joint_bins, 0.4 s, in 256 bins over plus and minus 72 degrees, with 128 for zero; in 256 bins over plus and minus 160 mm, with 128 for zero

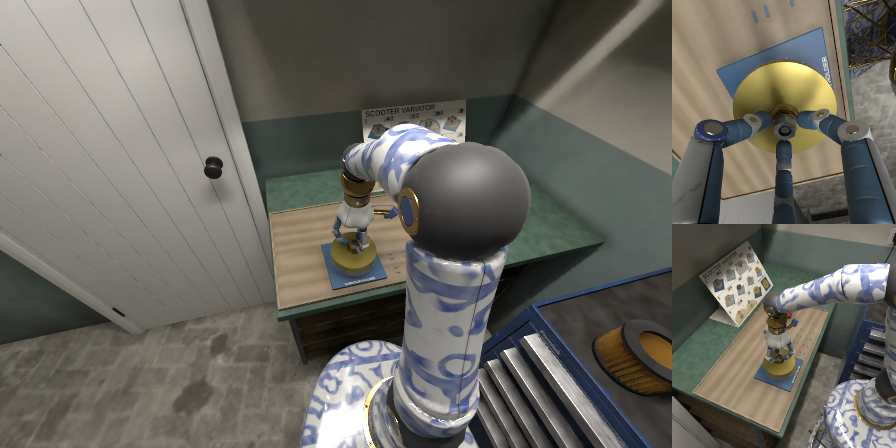R joints -12 12 -8 111 1 57 -133, 452 27 106, 0 -1 -100, -72 69 0, 32, tips 0 -24 147, 21 12 146, -21 12 146. Torso joints 480. Base. Head -8 47. Camera 19 140 644, 68 -10 -73, -14 -99 0

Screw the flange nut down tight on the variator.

133 128 134 128 126 127 88 36 128 134 128 124 126 128 132 126 128 128 128 128 128 128 128
